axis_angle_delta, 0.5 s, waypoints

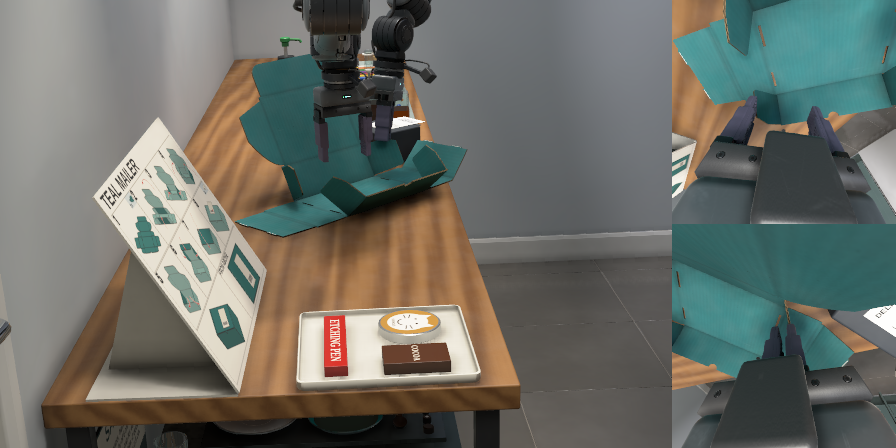R 59 -243 89, 11 18 -98, -7 -98 -18, 10. L 93 5 119, -1 -1 -100, -85 -52 1, 74. Base. Camera -267 1851 607, 19 -93 -32, -98 -19 -5

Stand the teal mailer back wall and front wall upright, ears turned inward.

right position: 0.0 0.1 -0.1; rotation: -0.18 -0.97 -0.16 0.3
left position: 0.3 -8.4 -7.0; rotation: 0.01 -0.01 1.00 27.0; gripper: 8.8
base: 0.0 0.0 0.0
